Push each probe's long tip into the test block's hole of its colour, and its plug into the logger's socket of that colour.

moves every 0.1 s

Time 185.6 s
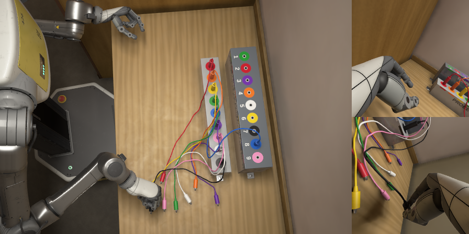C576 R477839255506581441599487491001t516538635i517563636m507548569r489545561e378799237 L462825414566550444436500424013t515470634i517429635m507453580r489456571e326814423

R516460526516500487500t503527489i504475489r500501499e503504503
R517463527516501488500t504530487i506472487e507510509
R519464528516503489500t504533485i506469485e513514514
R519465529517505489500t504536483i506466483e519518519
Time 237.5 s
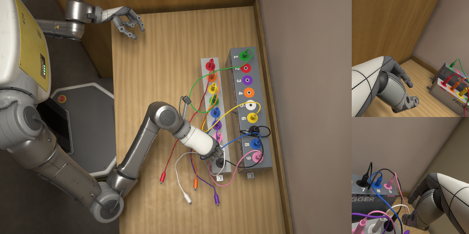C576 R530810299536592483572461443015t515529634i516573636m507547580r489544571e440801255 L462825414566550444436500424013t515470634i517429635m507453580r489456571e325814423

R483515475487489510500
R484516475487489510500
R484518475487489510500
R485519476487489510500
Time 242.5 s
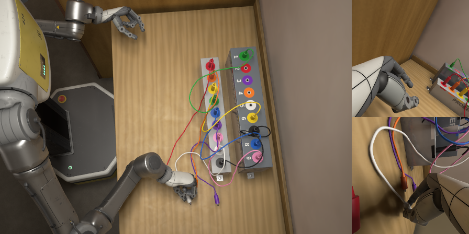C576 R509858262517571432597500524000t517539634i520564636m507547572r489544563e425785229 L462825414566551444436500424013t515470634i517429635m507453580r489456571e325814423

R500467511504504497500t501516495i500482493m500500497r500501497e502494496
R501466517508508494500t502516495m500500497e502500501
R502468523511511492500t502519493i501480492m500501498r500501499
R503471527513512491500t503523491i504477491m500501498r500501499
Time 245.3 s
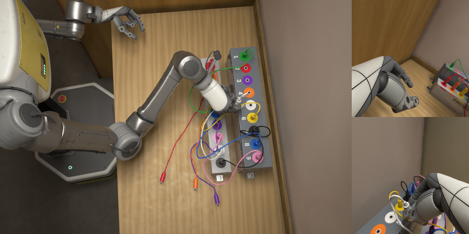C576 R551807340560579509530488405001t517539634i517564636m507549568r489547560e454807307 L462825415566551444436500423013t515470634i517429635m507453580r489456571e325814423

R531513507513511491500t505534484
R525518503510508493500t505534484
R519517501507505495500t504535483i507464481
R510511499t504535483
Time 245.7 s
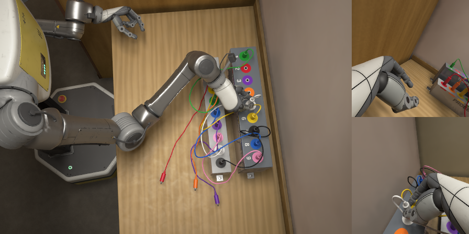C576 R563813342569571512518500402001t517539634i517564636m507549568r489547560e456804313 L462825415566551444436500423013t515470634i517429635m507453580r489456571e325813423

R502504499501501499500t504535483
Rt504532486i506467484
Rt502524490i504474489m500500499r500500499
Rt502517494i503481493
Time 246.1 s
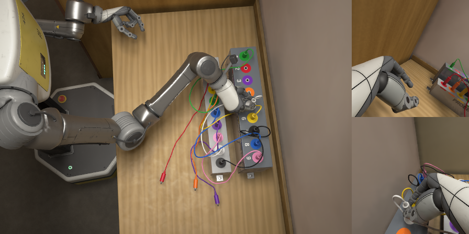C576 R564814342570571512517500401001t517539634i518564636m507549568r489547560e456804314 L462825415566550444436500423013t515470634i517429635m507453580r489456571e325813423

Rt502517494
Rt502517494
R499498499t502517494m500500501r500500501
Rt502518494
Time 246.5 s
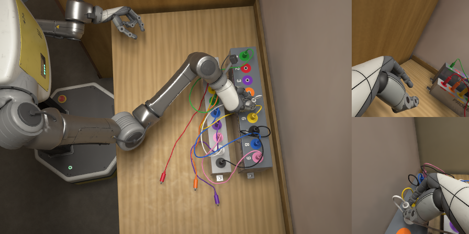C576 R564814342570571512517500401002t517539634i518564636m507549567r489547559e456804314 L462825415566550444436500423013t515470634i517429635m507453580r489456571e325813423

Rt502518494
Rt502518494
Rt502518494
R500502499503500500500t502518494
R500506498508500500500t502518494
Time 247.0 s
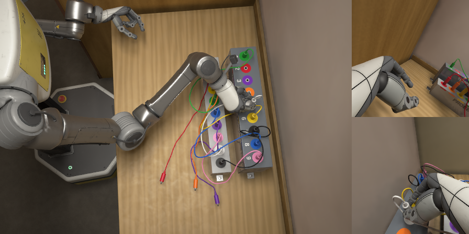C576 R564814342570571513517502401002t517538634i518564636m507549568r489547560e456804314 L462825415566550444436500424013t515470634i517429635m507453580r489456571e325813423

R499508497509500500500t502518494
R498508498t502518494
R499506499t502518494
R499505500t502518494
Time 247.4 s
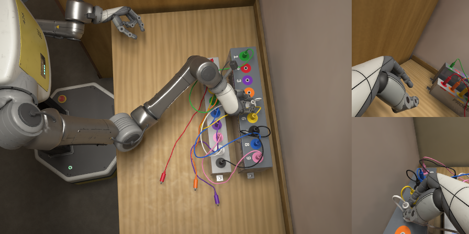C576 R564817342570569518517509402002t517538634i518564636m507549568r489547560e454806313 L462825415566550444436500424013t515470634i517429635m507453580r489456571e325813423

R500506500t502518494
R500510499t502520493i503479492
R500513499t502523491i503476490
R501515499t503526489i504473488
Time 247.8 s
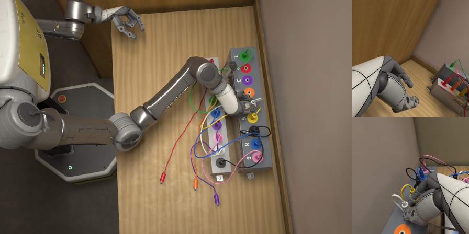C576 R564819342570569518517509402002t517538634i518563636m507549568r489547560e454806313 L461825415566550444436500424013t515470634i517429635m507453580r489456571e325813423

R501515498t503530487i504470486
R501512499t504533485i507467484
Rt505536483i507465482
Rt504536483
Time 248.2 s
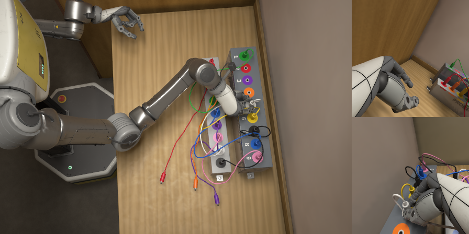C576 R564821342571568518517509402001t517539634i518563636m507549568r489547560e453806313 L461825415566550444436500424013t515470634i517429635m507453580r489456571e326814423

Rt505536483
R501508499t504532485i506468484m500499501r500499501e502499497
R500503499t501517494i502483493m499498505r500498504
R500501499t499498499i499501499m499498509r500499506
Rt499492500i499508500m499499510r500497508
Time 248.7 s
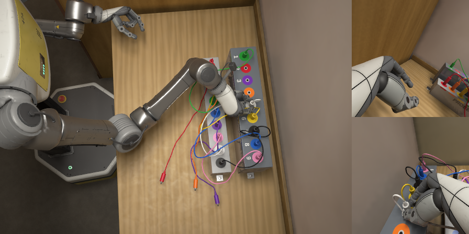C576 R564820342570569518517509402002t516537634i517563635m507547573r489545564e454806313 L462825415566550444436500423013t515470634i517429635m507453580r489456571e326814423

R499501500t499492500i499509500r500498507
Rt499492500i499509500m500500502r500499505
R496496499m500500502
R493490498t499496500i499505500
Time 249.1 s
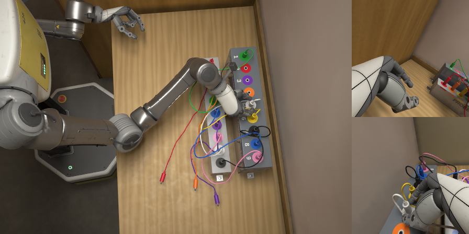C576 R564821342570569518517509402014t515529634i516571635m507547579r489543571e454806313 L462825415566550444436500423013t515470634i517429635m507453580r489456571e325813423

R487483496t500501500
R481477493i500499500
R474472488499498500500t500503500i500497500
R466470481497494502500e487510479
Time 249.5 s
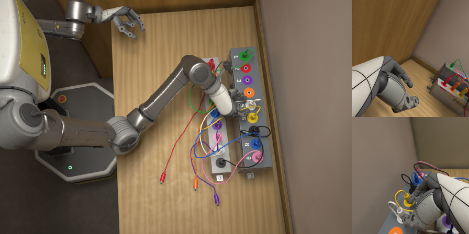C576 R558814340569569519517509402015t515529634i516574635m507547580r489544571e450809310 L462825415566550444436500424013t515470634i517429635m507453580r489456571e325813423

R463474476495490503500i500498500e485511470
R466480474493486505500e485509465
R471487475492484506500e487506464
R474491476491483506500i500499500e488504462
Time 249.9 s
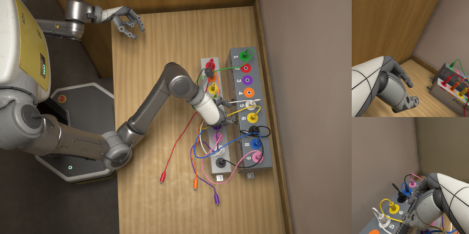C576 R543804330561575525535503406013t515530634i516572635m507547580r489544571e444813297 L462825415566550444436500424013t515470634i517429635m507453580r489456571e325813423

R477494477491483505500
R478496477490483505500
R479499477490483505500
R480501476490483505500
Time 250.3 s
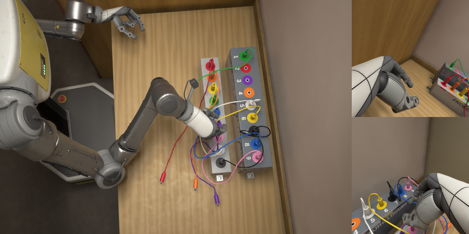C576 R535803322551582527554494416013t515530634i517572635m507547580r489544571e439813282 L462825415566550444436500424013t515470634i517429635m507453580r489456571e325813423

R481502476490484505500e486493458
R481504475489485504500e486491457
R482507475488485504500
R484509476488484504500
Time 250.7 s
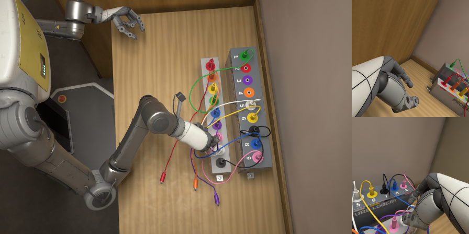C576 R527805312539589524572487431013t515530634i517572635m507547580r489544571e433810264 L462825414566550444436500424013t515470634i517429635m507453580r489456571e325814423

R486509476488485504500
R487511476487486504500
R488513477487486504500
R489515478486486504500
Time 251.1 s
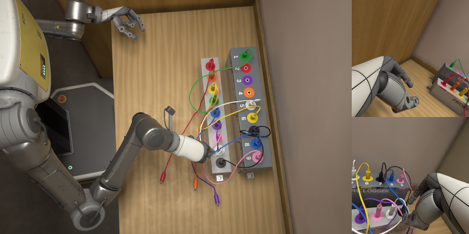C576 R520810300529595513586480454013t515530634i517572635m507547580r489544571e426804249 L462825414566551444436500424013t515470634i517429635m507453580r489456571e325814424

R490517478485487504500e487479468
R492519478485488504500
R493520479485489504500
R495521481484490504500
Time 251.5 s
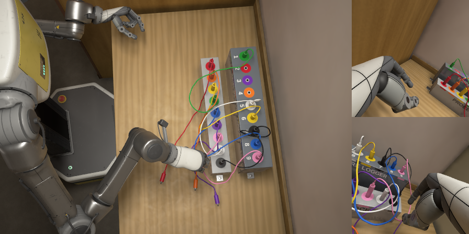C576 R517818290522597497594478474013t515530634i517572635m507547580r489544571e421796238 L462825414566551444436500424013t515470634i517429635m507453580r489456571e325813423

R496523483483490505500
R498524485483492505500
R498526486482493506500
R499527488482495506500e510496499
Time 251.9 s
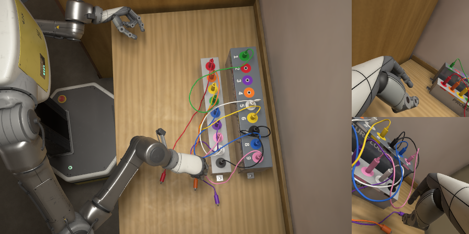C576 R516829283517595475598480491013t515530634i517572635m507547580r489544571e421792234 L462825414566551444436500423013t515470634i517429635m507453580r489456571e325813423

R500528490482497507500e514499504
R502528491482499507500
R502529494482500509500
R502530496483502510500
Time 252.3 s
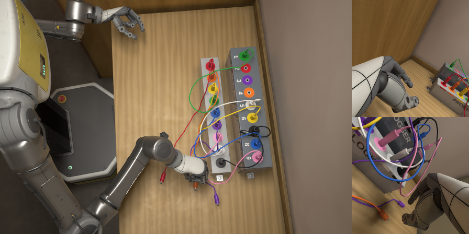C576 R516841277508587452599490498013t515530634i517572635m507547580r489544571e428794237 L462825414566551444436500423013t515470634i517429635m507453580r489456571e326814423

R502529498486503509500
R501527499490503506500
R500520500494502504500
R499509500
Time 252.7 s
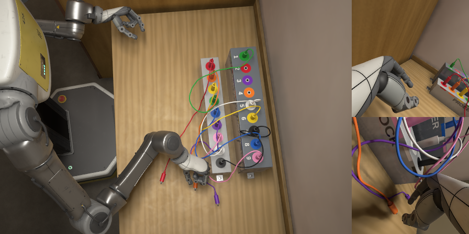C576 R517852276497579439600499495013t515530634i517572635m507547580r489544571e433798245 L462825414566551444436500423013t515470634i517429635m507453580r489456571e325814423

hold
hold
R499499501
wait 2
R499499502
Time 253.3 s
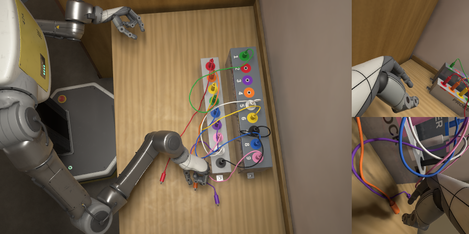C576 R517852276497579439600500495013t515530634i517572635m507547580r489544571e433798246 L462825414566551444436500423013t515470634i517429635m507453580r489456571e325813423

hold
hold
hold
R499505500496496500500
